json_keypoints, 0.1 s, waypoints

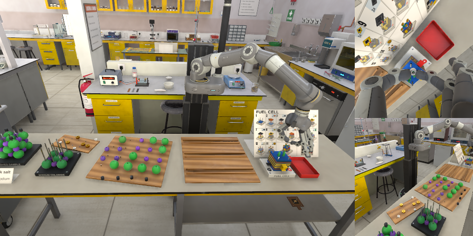R 637 448 165, 0 0 -100, 74 67 0, 9, tips 0 -19 158, 30 95 176, 0 13 160, -30 102 174. Base. Camera 1493 -155 775, -87 0 -49, -2 100 3
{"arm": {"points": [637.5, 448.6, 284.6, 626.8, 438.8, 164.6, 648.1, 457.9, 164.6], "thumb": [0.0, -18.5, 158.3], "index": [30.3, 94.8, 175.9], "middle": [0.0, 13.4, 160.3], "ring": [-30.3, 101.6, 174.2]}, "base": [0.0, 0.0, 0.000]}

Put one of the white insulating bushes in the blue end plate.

{"arm": {"points": [637.0, 441.6, 269.4, 630.4, 434.8, 149.4, 645.2, 448.3, 149.5], "thumb": [0.0, -13.9, 155.9], "index": [30.3, 94.7, 176.0], "middle": [0.0, 6.4, 157.0], "ring": [-30.3, 107.6, 169.9]}}
